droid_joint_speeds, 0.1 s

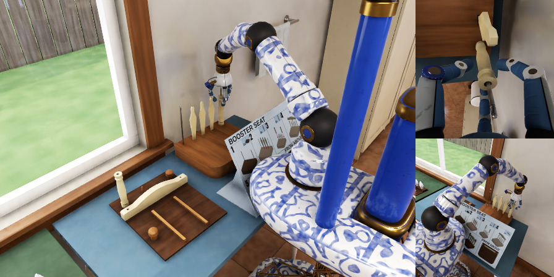R joints 14 51 -13 69 12 54 4, 629 -228 189, 11 -6 -99, 84 -53 12, 41, tips 0 -29 146, 25 15 146, -25 14 146. Torso joints 575. Base. Camera -248 779 867, 58 -60 -55, -73 -68 -3

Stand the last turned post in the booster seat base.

[-0.01, -0.10, -0.02, -0.04, -0.02, 0.14, 0.01, 0.69, 0.000, 0.000, 0.000, 0.004, 0.001, 0.010, 0.000, 0.000, 0.000, 0.001, 0.000, 0.000, 0.00]
